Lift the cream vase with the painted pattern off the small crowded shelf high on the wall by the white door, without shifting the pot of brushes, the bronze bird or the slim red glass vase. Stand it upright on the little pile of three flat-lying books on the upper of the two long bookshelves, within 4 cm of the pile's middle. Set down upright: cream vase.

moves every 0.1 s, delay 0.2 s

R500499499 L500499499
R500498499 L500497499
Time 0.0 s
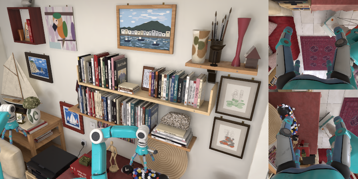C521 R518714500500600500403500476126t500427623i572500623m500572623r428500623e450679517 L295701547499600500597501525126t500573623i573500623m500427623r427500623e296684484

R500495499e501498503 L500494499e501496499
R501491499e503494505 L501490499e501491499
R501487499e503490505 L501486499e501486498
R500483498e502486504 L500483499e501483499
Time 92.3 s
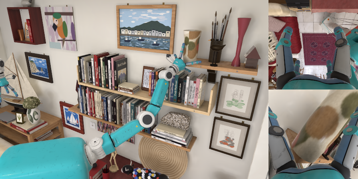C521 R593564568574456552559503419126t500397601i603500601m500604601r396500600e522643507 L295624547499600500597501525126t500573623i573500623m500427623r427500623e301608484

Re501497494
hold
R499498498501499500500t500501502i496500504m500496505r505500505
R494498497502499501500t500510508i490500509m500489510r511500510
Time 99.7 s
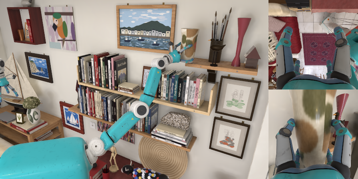C521 R586555562585474546549568446114t500435625i563500624m500562624r437500624e514629509 L295624547499600500597501525126t500573623i573500623m500427623r427500623e301607484

R460497493500498499500i438496487m498437486r565497485
R456499500500496499500i438496487m498437486r565496485
R455501506501494500500i438496487m498437486r565496485
R457502511501493500500i438496487m498437486r565496485
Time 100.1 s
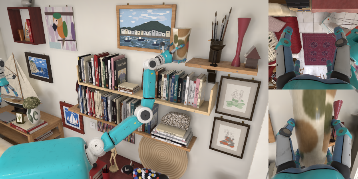C521 R571554557584473547551568447114t500435625i563500624m500562624r437500624e519635506 L295624547499600500597501525126t500573623i573500623m500427623r427500623e301607484

R459502515500493500500i438496487m498437486r565496485
R459503517500492500500i438496487m498437486r565496485e498498502
R459504519500491500500i438496487m498437486r565496485
R461504518500492499500i438496487m498437486r565496485
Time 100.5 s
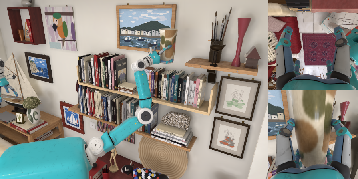C521 R553556562580473554556568453114t500435625i563500624m500562624r437500624e520637507 L295624547499600500597501525126t500573623i573500623m500427623r427500623e301607484

R461505519500492499500i438496487m498437486r565496485
R461507519500491500500i438496487m498438486r565496485
R461508518500492500500i438496487m498438486r565496485
R461510517501492500500i438496487m498438486r565496485e495504514
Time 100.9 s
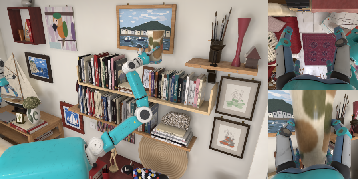C521 R535559571572472564562568460114t500435625i563500624m500562624r437500624e518636508 L295624547499600500597501525126t500573623i573500623m500427623r427500623e301607484

R462513517501492500500i438496487m498438487r565496485e494511522
R464516517500492500500i438496487m498438487r565496485e493516527
R466518518500492500500i438496487m498438487r565496485e491518529
R467520518500492500500i438496487m498438487r565496485e491520528
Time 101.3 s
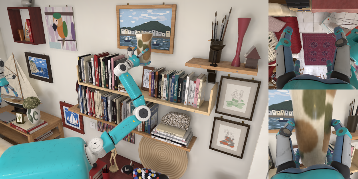C521 R518564579564472572566568468114t500435625i563500624m500562624r437500624e516638515 L295624547499600500597501525126t500573623i573500623m500427623r427500623e301607484

R469521517500493500500i439496487m498438487r565496485e490522527
R470521517501493500500i439495487m498438487r565496485e488522527
R472523518501493500500i439495487m498438486r565496484e488525526
R473525520500493500500i439495487m498438486r565496484e487527525
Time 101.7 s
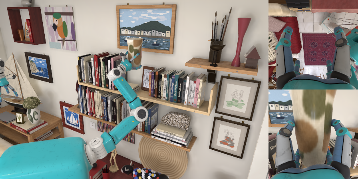C521 R503574588555473579569568475114t500435625i563500624m500562624r437500624e512647527 L295624547499600500597501525126t500573623i573500623m500427623r427500623e301608484

R475526522500494500500i439495487m497438486r565496484e486527523
R478527523500494500500i439495487m497438486r565495484e487530520
R480529523500494500500i439495487m497438486r565495484e486533519
R481530522501494500500i439495488m497438487r565495485e485538518
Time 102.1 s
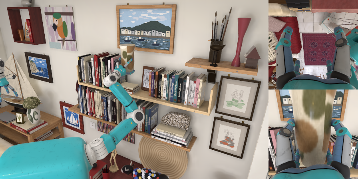C521 R491586597546473584571568483114t500435625i563500624m500562624r437500624e507658537 L295624547499600500597501525126t500573623i573500623m500427623r427500623e301608484

R483530523501495500500i439495488m497438487r565495485e480541519
R486530525500496500500i439495488m497438487r566495485e474543518
R492526529i439495488m497438487r566495485e469540517
R500521532i439495488m497438487r566495485e470534513
